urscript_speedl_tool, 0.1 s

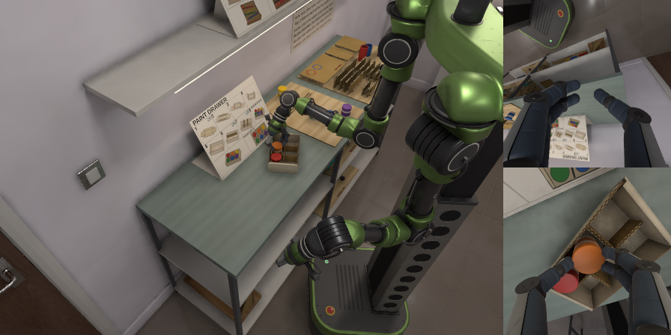R 94 1127 1174, 4 100 3, 79 -5 61, 37, tips 0 -27 145, 12 29 147, -12 27 146. L 102 986 533, -12 92 36, -90 5 -43, 20, tips 0 19 145, 12 -18 147, -12 -18 147. Base. Camera 2062, -1 74 68, 100 2 0

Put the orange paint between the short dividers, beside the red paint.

speedl(in_tool([-0.002, -0.003, 0.001, 0.00, 0.00, 0.00]), a=5) # right
rq_move(209) # right
set_thumb([0.000, 0.000, 0.000]) # right
set_index([0.000, 0.000, 0.000]) # right
set_middle([0.000, 0.000, 0.000]) # right
speedl(in_tool([0.000, 0.000, 0.000, 0.00, 0.00, 0.00]), a=5) # left
rq_move(214) # left
set_thumb([0.000, 0.000, 0.000]) # left
set_index([0.000, 0.000, 0.000]) # left
set_middle([0.000, 0.000, 0.000]) # left
set_base([0.000, 0.000, 0.00])
